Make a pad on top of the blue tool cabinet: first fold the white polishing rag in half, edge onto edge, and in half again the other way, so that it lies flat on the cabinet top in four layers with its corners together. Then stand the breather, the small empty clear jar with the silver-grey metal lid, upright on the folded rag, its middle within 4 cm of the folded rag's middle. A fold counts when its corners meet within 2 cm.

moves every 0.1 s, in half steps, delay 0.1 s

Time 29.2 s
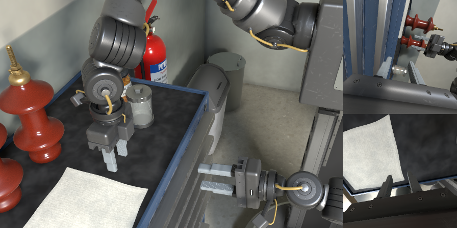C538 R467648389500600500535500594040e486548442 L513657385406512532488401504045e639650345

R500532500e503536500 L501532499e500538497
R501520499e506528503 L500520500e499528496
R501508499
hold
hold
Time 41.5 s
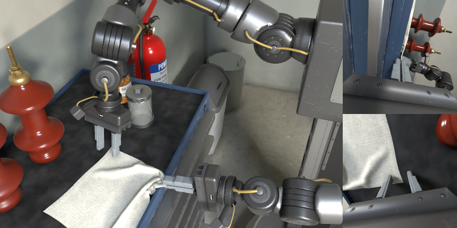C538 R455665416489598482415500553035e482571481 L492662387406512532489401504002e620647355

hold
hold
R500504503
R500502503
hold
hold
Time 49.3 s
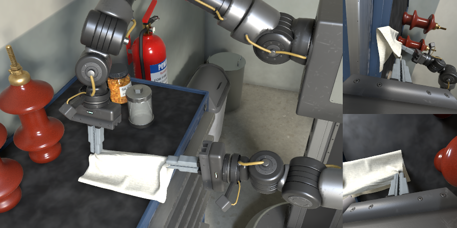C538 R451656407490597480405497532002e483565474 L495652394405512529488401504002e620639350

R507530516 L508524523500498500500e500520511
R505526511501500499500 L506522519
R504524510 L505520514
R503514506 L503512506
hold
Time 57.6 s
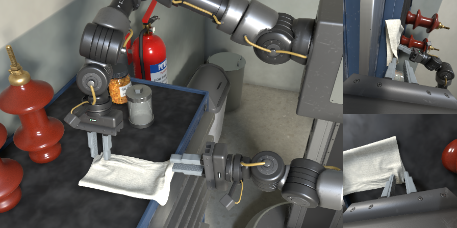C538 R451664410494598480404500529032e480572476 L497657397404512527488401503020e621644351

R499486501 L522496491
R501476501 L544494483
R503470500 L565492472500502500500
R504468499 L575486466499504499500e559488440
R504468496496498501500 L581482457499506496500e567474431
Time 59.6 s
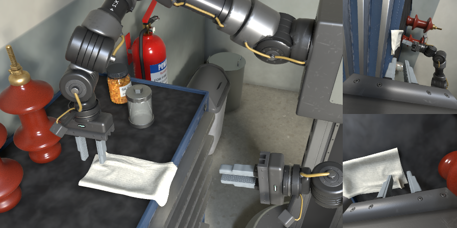C538 R449661404499600491404502528038e481566460 L524651382407517532484401505020e645637329

R500522500500500500500
R500514500
R500504500
hold
hold
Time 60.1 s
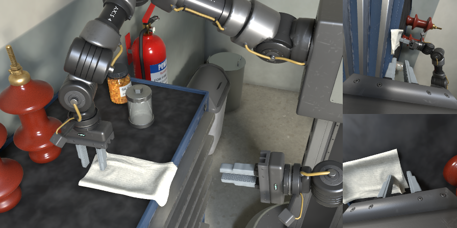C538 R449665403500600492404503528038e479568456 L524651383407517532484401506020e645637329

hold
R503506500500500500462
R504508499
R509508497
R511508498
R510508499
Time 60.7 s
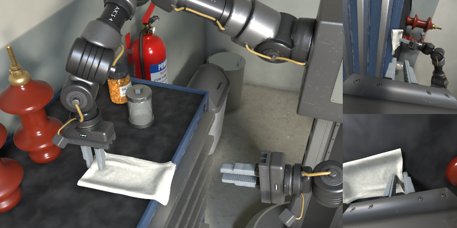C538 R450665403501600492404503528013e479568456 L525651383407517532484401506020e645637329

hold
R501506501
R501504501
R501502501
hold
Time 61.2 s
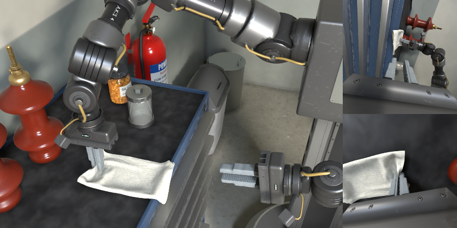C538 R451665402500600492404503528003e480567457 L524651383407517532484401506020e645637329

R501500501
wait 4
R501502501
hold
hold
R503482500501500501500
R506462500501500504500
R506452497
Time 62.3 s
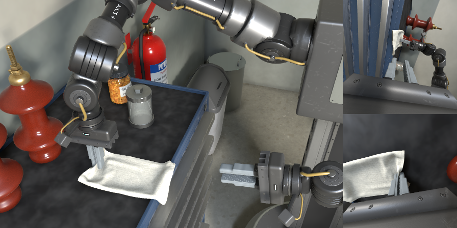C538 R451663403500600493404502528003e480566457 L524651383407517532484401506020e645637329

R507454499501500504500
R504470499
hold
hold
hold
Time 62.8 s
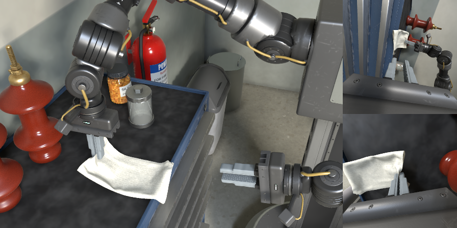C538 R453656402497600493404499528003e483561458 L524651383407517532484401506020e645637329

hold
hold
hold
R500468500
R500434500
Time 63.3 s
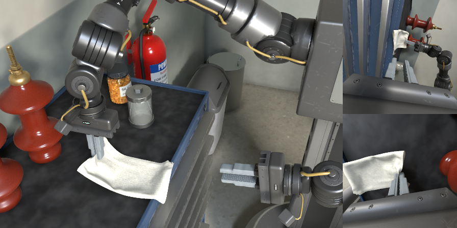C538 R453655403498600494404500528003e483561458 L524651383407517532484401506020e645637329

R501410499
R503406500
R503406500
R500408500
R497408500
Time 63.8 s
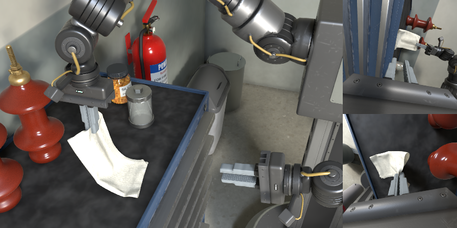C538 R453633402497600493404499528003e490550458 L524651383407517532484401506020e645637329

R497408500
R500416500
R500430500
R500460500
hold
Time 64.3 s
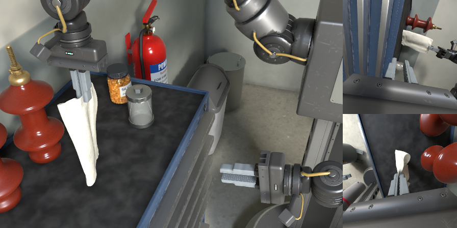C538 R452612402497600493404499528003e500539454 L524651383407517532484401506020e645637329

R499500501
hold
hold
hold
hold
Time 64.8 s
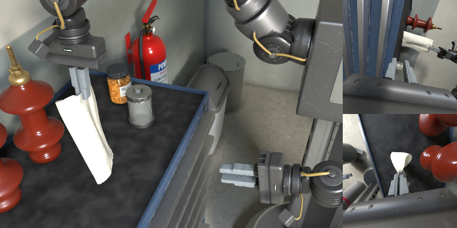C538 R452611403498600493404499528003e501539454 L524651383407517532484401506020e645637329

hold
hold
hold
hold
hold
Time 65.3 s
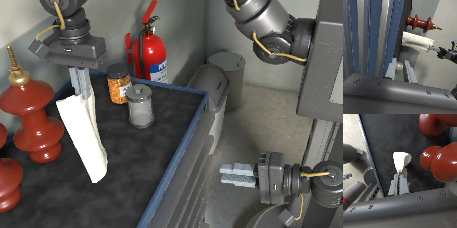C538 R452611403498600493404499528003e501539454 L524651383407517532484401506020e645637329

hold
hold
hold
hold
hold
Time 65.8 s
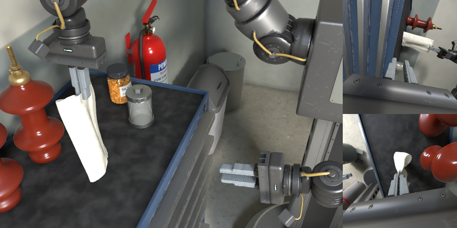C538 R452611403497600493404499528003e501539454 L524651383407517532484401506020e645637329

hold
hold
hold
hold
R511520498e486514511
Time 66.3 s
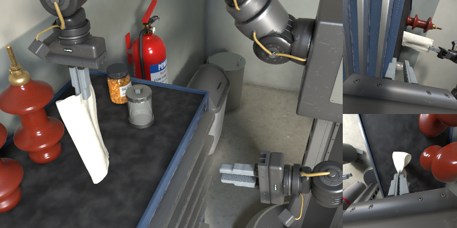C538 R452611403497600493404499528003e501539454 L524651383407517532484401506020e645637329

R524540494
R539546488
R551540485
R559536483
R561536481
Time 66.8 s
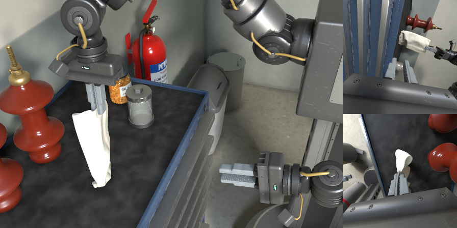C538 R461621400497600494404499528003e497542458 L524651383407517532484401506020e645637329

R561538481
R561542481
R563540482
R567534481
R569532480
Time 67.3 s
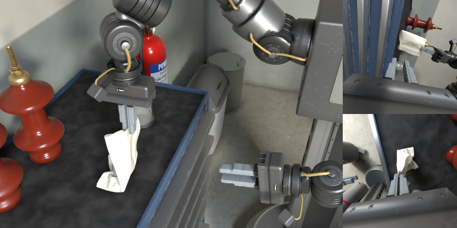C538 R477631395497600494404499528003e494545460 L524651383407517532484401506020e645637329

R561532481
R533540491
R501546501
R476544509
R464536512
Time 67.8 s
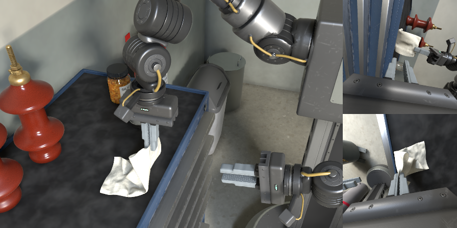C538 R485641393497600494404499528003e492548456 L524651383407517532484401505020e645637329

R474518508
R491506503
hold
hold
hold
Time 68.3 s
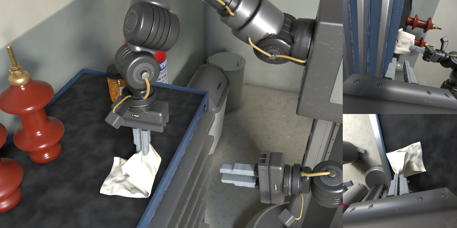C538 R481645394497600493404499528003e489551457 L524651383407517532484401506020e645637329

hold
hold
R500498500
hold
hold
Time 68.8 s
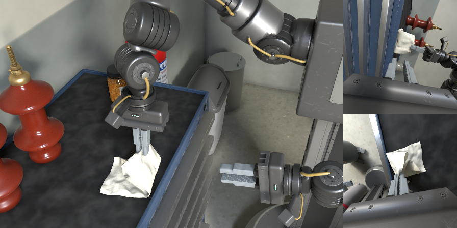C538 R481645394497600493404499528003e489551457 L524651383407517532484401506020e645637329

hold
R521492496500496500500
R544484492500490500500
R556486489500486500500
R556496489500488500500
R550514492500492500500
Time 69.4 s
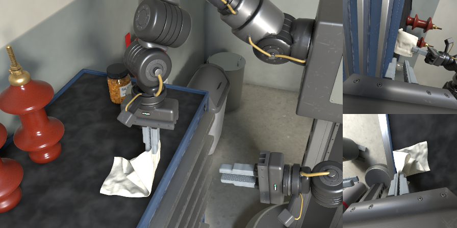C538 R488643392498600493403499523003e491549456 L524651383407517532484401506020e645637329

R546528493
R538538494500498497500
R533540494
R527540494
R523538495
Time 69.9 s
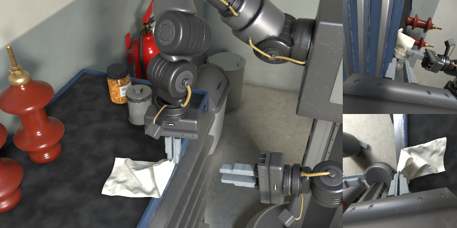C538 R499650391499600494402500519003e491550449 L524651383407517532484401506020e645637329

R520536498
R517534498
R510522499
hold
hold
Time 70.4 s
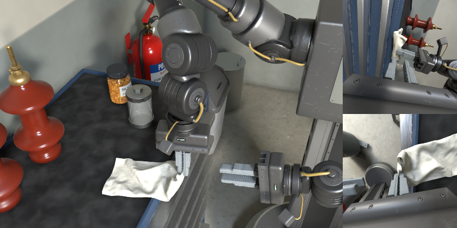C538 R504658390499600494402500519003e489553443 L524651383407517532484401506020e645637329

hold
hold
R489472502500498500500
R476446503
R464434509
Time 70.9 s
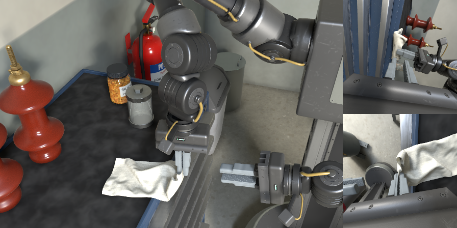C538 R503657390499600493402500518003e489552445 L524651383407517532484401505020e645637329

R456438511
R444448511500498500500
R436460511
R432478512
R432496512
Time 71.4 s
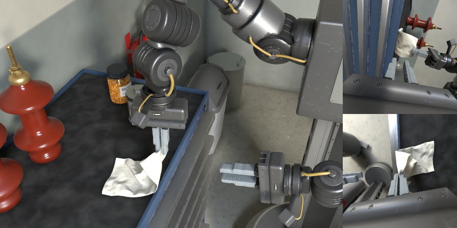C538 R490642392499600493401501517003e491549456 L524651383407517532484401506020e645638329

R436514511
R443528510
R454534507
R464534506
R481524504
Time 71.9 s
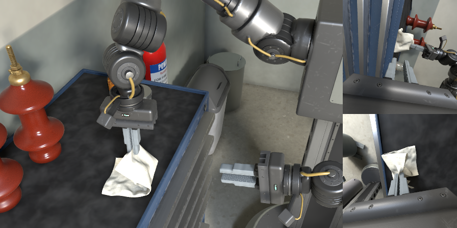C538 R475646395499600493401501517003e488553457 L524651383407517532484401506020e645637329

hold
hold
hold
R500498500
hold
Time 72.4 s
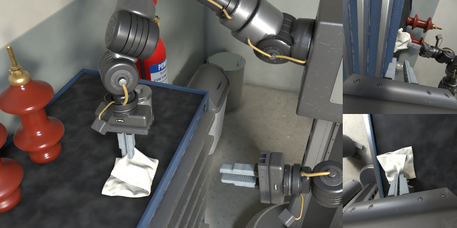C538 R472649395499600493401500517003e487555457 L524651383407517532484401506020e645637329

hold
hold
R491514503501502501500
R480528505500506500500
R476538503500506500500
